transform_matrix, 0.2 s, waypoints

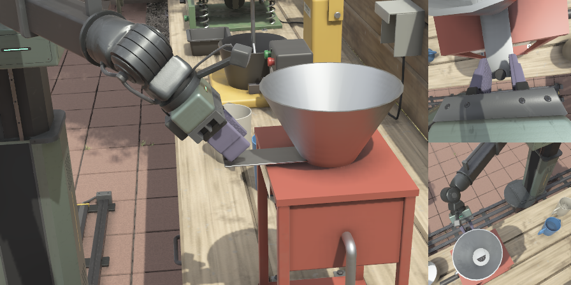R 736 557 1223, 0 65 -76, 100 1 0, 31. Camera 1665 489 1654, -91 4 -42, 6 100 -4
matrix: -0.005 1.000 -0.004 0.736 0.758 0.006 0.653 0.557 0.653 0.000 -0.758 1.223; gripper: 0.031

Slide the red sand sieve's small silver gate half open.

matrix: -0.003 1.000 -0.004 0.735 0.758 0.005 0.653 0.545 0.653 -0.001 -0.758 1.223; gripper: 0.071
